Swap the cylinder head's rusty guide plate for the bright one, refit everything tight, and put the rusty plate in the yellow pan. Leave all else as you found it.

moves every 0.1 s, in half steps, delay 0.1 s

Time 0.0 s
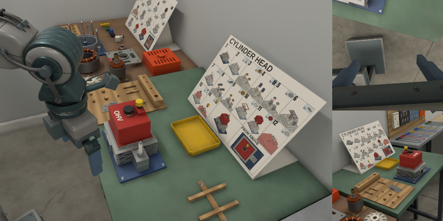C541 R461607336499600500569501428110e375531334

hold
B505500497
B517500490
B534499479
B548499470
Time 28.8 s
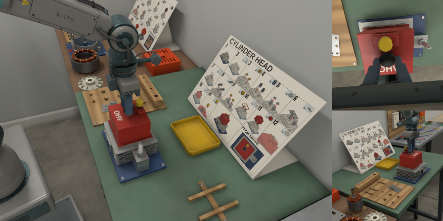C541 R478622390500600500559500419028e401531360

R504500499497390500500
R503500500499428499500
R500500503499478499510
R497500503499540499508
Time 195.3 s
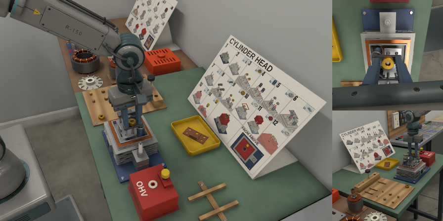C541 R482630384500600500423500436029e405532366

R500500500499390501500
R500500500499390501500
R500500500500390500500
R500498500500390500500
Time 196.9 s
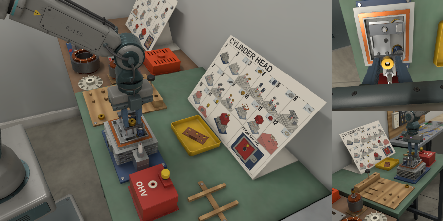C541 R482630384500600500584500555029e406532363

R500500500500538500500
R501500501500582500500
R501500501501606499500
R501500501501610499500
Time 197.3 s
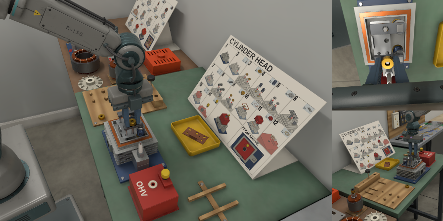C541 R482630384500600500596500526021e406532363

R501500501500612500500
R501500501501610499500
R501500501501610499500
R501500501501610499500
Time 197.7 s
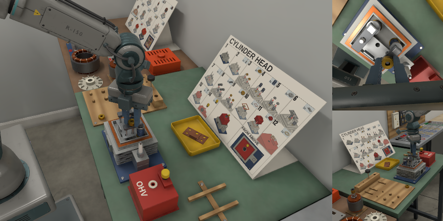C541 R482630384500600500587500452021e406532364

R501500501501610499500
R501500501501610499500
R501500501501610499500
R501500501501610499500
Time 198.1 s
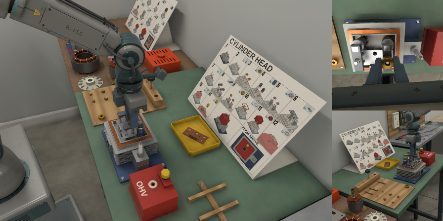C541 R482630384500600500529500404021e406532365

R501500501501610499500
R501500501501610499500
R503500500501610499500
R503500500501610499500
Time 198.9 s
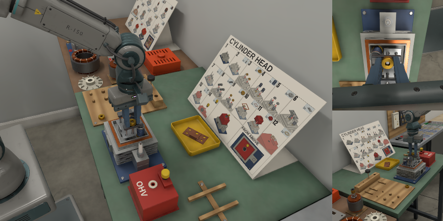C541 R482630384499600500405499468021e406532366

R500500500501566499500
R500500500500528497500
hold
hold
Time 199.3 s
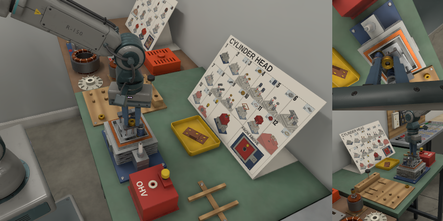C541 R482630384499600500400499507021e405532366

R500500500500456500510
R500500500500414500508
R500500500499392499500
R500498500500390497500
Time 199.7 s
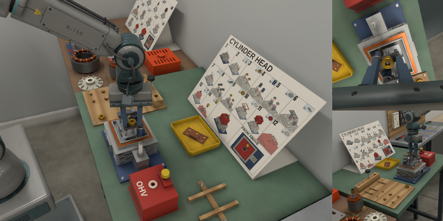C541 R482630384499600500405499470029e406532366

R500498500500390500500
R501500499500390500500
R503500500500392500500
R500500500500392500500
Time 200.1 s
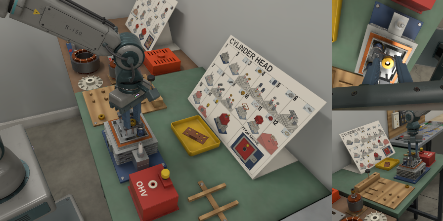C541 R482630384500600500453500412029e406532365

R500500500500390500500
R500500500497390500500
R500500500499390499500
R500498500500390500500
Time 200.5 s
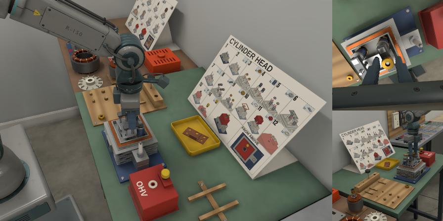C541 R482630384500600500527500404029e406532364

R499500499500390500500
R500500500497390500500
R500500500497392500500
R500498500500392500500
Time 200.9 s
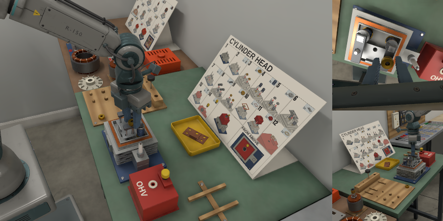C541 R482630384500600500586500450029e406532363

R500500500500390500500
R500500500500390500500
R500500500500390500500
R500500500500398500500
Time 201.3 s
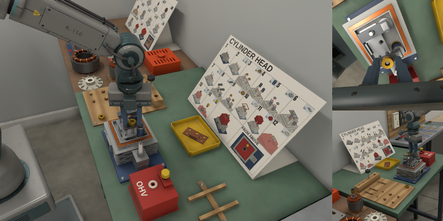C541 R482630384500600500597500523029e406532363

R500500500499434499500
R500500500499480499480
R500500500500538500500
R501500501500582500500
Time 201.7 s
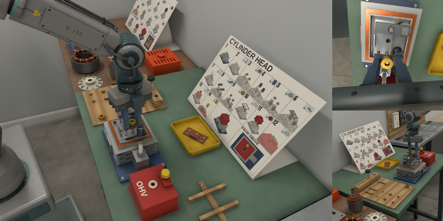C541 R482630384500600500583500556022e406532363

R500500500500604500500
R500500500501610499500
R500500500503610500500
R500500500503610500500
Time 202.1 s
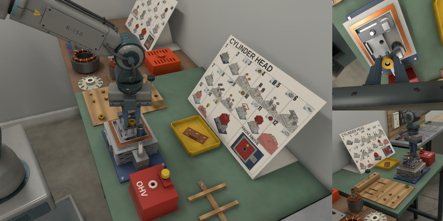C541 R482630384500600500599500487021e406532363

R500500500500610500500
R500500500500610500500
R500500500500610500500
R500500500501610499500
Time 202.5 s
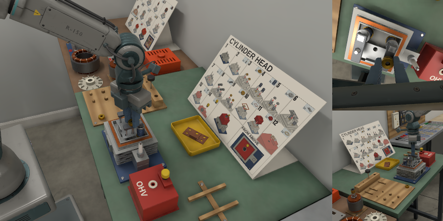C541 R482630384500600500563500422021e406532364

R500500500501610499500e497500511
R500500500501610499500
R500500500501608501500
R500500500501610501500
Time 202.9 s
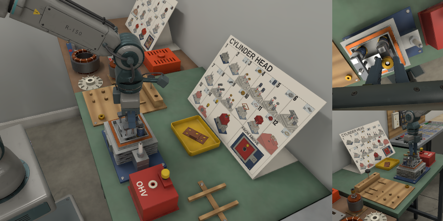C541 R482630384500600500491500400021e405532365

R500500500503610500500
R501500501501610499500
R501500501501610499500
R501500501501610499500
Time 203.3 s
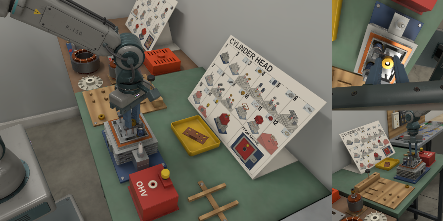C541 R482630384500600500424500435021e405532366

R501500501501610499500
R501500501501602499500
R501500501501566499500
R501500501501520499510
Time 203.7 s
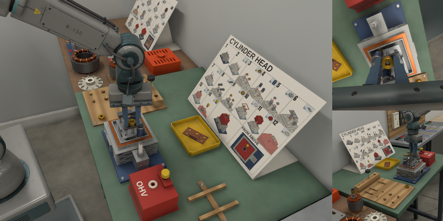C541 R482630384499600500400499502021e405532367

R501500501501462499508
R500500500501418499500
R499498499500394500500
R500498497500390500500
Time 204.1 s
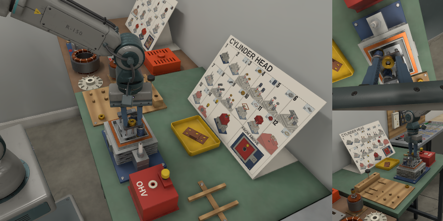C541 R482630384500600500405500470029e405532366

R501500501499390499500
R500500500499392499500
R500500500500390500500
R500500500499390501500
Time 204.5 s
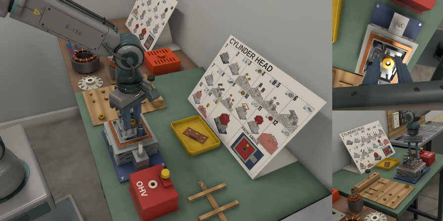C541 R482630384500600500452500412029e405532365

R500500500499390501500
R500500500500390500500
R500500500500390500500
R500500500500392500500
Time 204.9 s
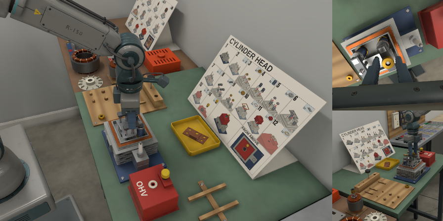C541 R482630384500600500527500404029e406532365

R500498500499392499500
R501498499499390499500
R500500500500390500500
R500500500499390501500
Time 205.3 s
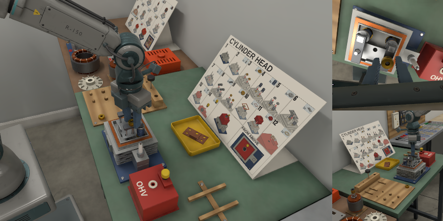C541 R482630384500600500586500449029e406532364

R500500500500390500500
R500500500499390499500
R500500500500392500500
R500500500500398500500
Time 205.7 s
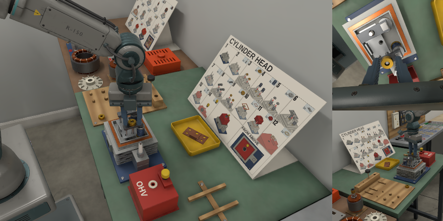C541 R482630384500600500597500524029e406532363

R500500500500434500500
R499500499499480499480
R500500500500538500500
R501500501500584500500
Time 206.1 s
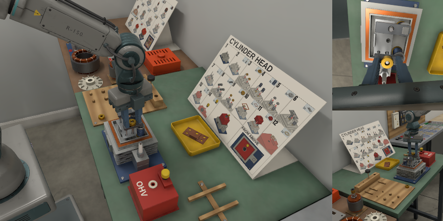C541 R482630384500600500583500555022e406532363

R501500501500608500500
R501500501501612499500
R501500501501614499500
R501500501501614499500
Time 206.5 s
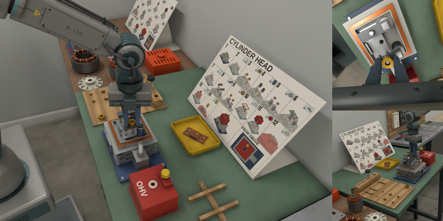C541 R482630384500600500599500486022e406532364

R501500501501612499500
R501500501501612499500
R501500501501612499500
R501500501501612499500
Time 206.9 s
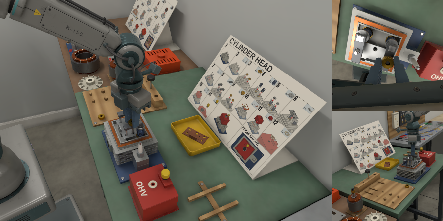C541 R482630384500600500560500420022e406532364

R501500501501612499500
R503500500501606499500
R503500500501570499500
hold
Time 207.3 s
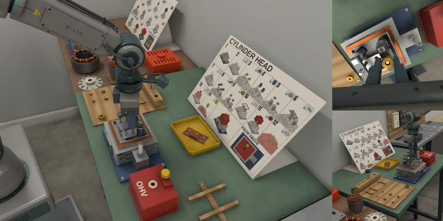C541 R482630384500600500490500400022e406532365

hold
hold
R501500501500530500500
R501500501500556500500
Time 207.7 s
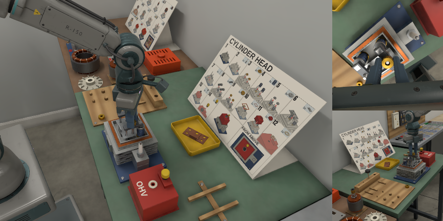C541 R482630384500600500484500401022e406532365

R500500500500548500500
hold
hold
hold
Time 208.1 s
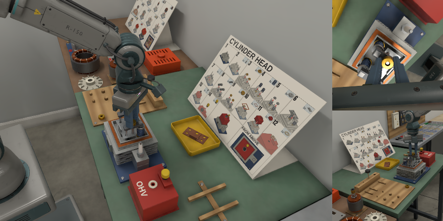C541 R482630384500600500459500409021e406532365

R500500500501526499500
R500500500501546499500
R500500500500540500500
hold
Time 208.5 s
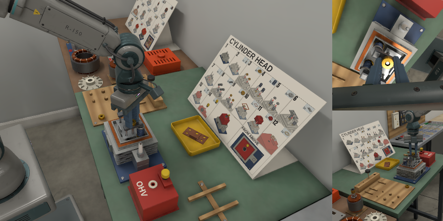C541 R482630384500600500443500418021e405532365

hold
hold
R501500501500502500510
hold
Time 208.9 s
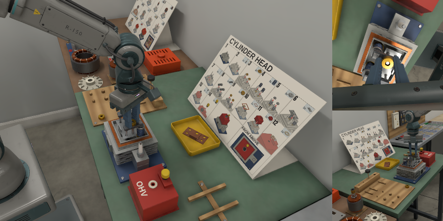C541 R482630384500600500440500420021e406532365

hold
hold
R499488499
R499470499
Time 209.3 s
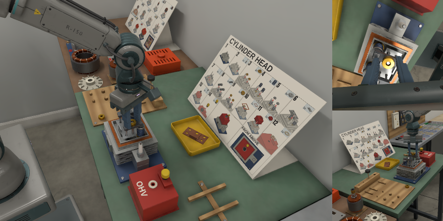C541 R482630384500600500439500421031e405532365

R491460508500494500500
R478464523500482500500
R463480540500472500500
R454498551500464500500
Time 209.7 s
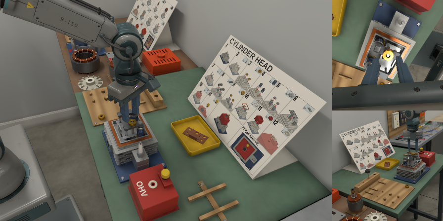C541 R479623387500600500446500416031e401531362

R450512555500460500500
R450518555500460500500
R450524555501460501500
R449532556501460501500
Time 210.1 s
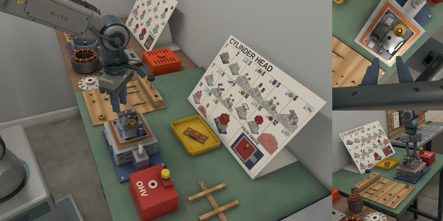C541 R469626398500600500470500405031e397530362

R449542556500460500500
R450546555500460500500
R450548555500460500500
R449550556500460500500
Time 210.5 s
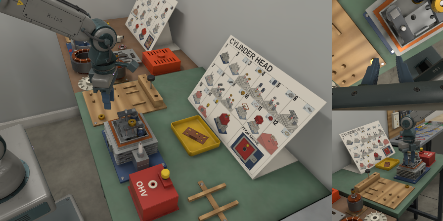C541 R459634409500600500498500400031e398530365

R453552552500464500500
R463558543500470500500
R475556529501480501500
R488546514501490501500
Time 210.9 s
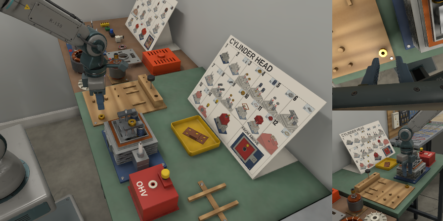C541 R450645419500600499522499402031e401532372

R497530503
hold
hold
R500500500
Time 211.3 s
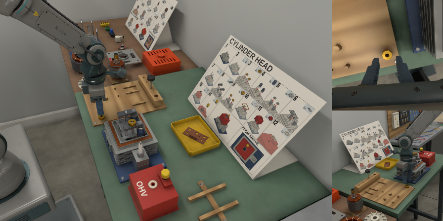C541 R449651420500600500525500403031e403533374

hold
R500506500
R500516500
R500528500e508506523
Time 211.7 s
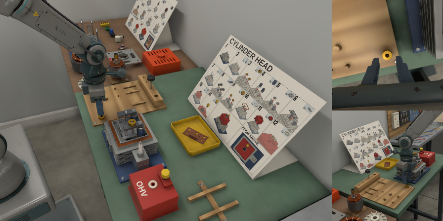C541 R449651420500600500524500403031e404533375

R500538503
R499538501
R500532500
R500518500
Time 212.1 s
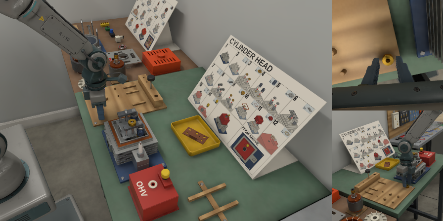C541 R449659420499600500524500403031e406535380

R500508500
hold
hold
R500498500500500500478
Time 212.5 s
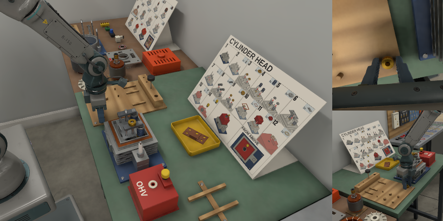C541 R449660420500600500524500403031e407535381

hold
hold
hold
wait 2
R500482500
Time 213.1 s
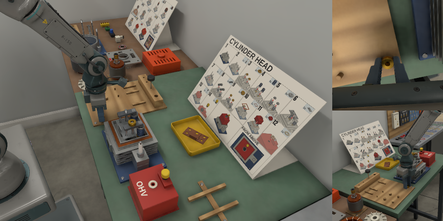C541 R449660420500600500524500403022e407535380

R503462497500498500500
R513440488501490499500
R528430477500478500500
R539428466499470499500
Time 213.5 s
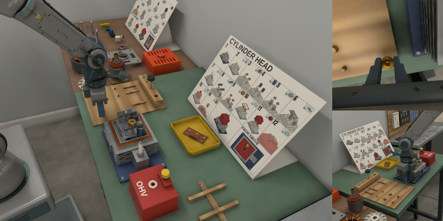C541 R452650418500600501531501405022e403532373

R547432462499464499500
R550436459500462500500
R551436458499460501500
R551436458497460500500
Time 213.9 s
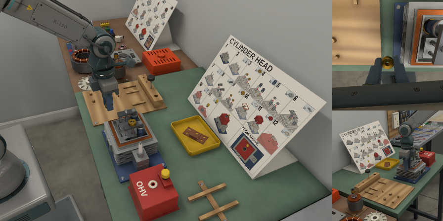C541 R462636410500600501555501417022e400531367

R548436458499460499500
R548436458500460500500
R550440459500462500500
R544464465499468499500
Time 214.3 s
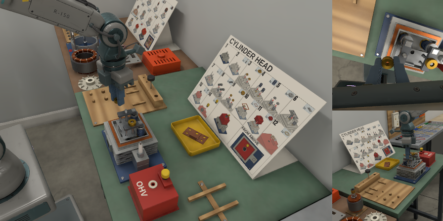C541 R472623401500600501576500435022e399530364

R532494473499474499500
R517520486
R507528496500494500500
R500522500
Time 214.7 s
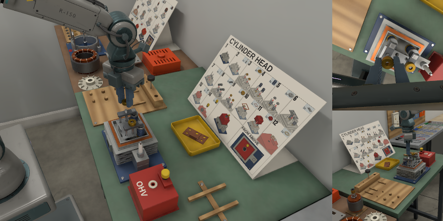C541 R476625398500600500583500445022e402531365

R500508500500500500500
hold
R500500500
hold
R499504499
R496508498
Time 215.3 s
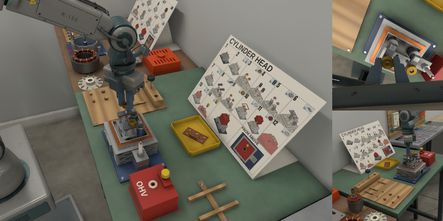C541 R476626398500600500583500445022e402531365

R496512498500500503500
R499512499
R501512499
R500510500
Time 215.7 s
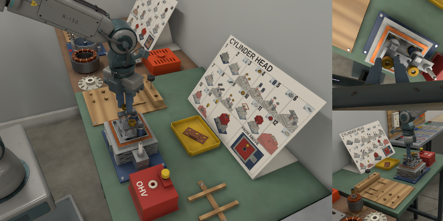C541 R476628397499600500583501445022e403531366

R500510500
R500510500
R499508499
R500500500
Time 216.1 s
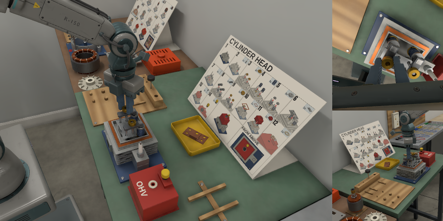C541 R476630397499600500583501445022e404531366

hold
hold
hold
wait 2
R500500500500542500500
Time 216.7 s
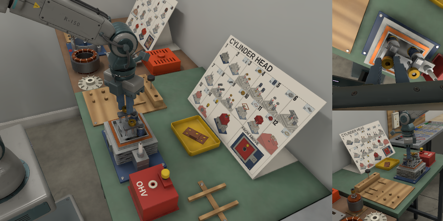C541 R476630397499600500583501445022e404531366

R500502500500584500500
R500502500500606500500
R500502500500606500500
R500502500500606500500
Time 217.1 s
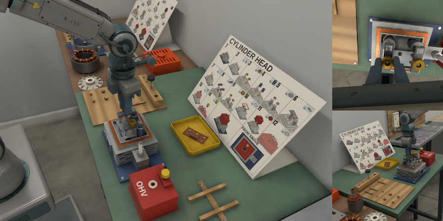C541 R476630397499600500542500409022e403531366

R500502500500606500500
R500502500500606500500
R500502500500608500500
R500502500500608500500
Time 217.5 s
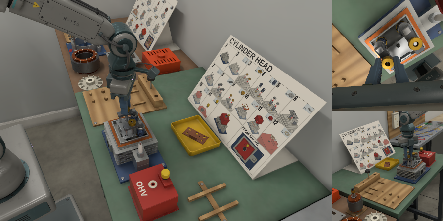C541 R476630398499600500469500405022e403531367

R500502500500608500500
R500502500500606500500
R500502500500606500500
R500502500500606500500
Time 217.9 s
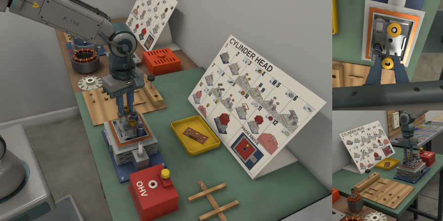C541 R476630398500600500413500452022e403531367

R499502499500600500500
R499502499500566500500
R499502499500520500510
R499502499500460500507
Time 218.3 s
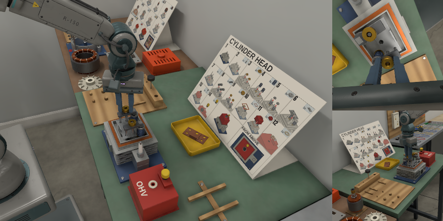C541 R476630398500600500400500506022e403531368

R500502500500412500500
R500502500500388500500
R500502500500382500500
R500502500499380499500
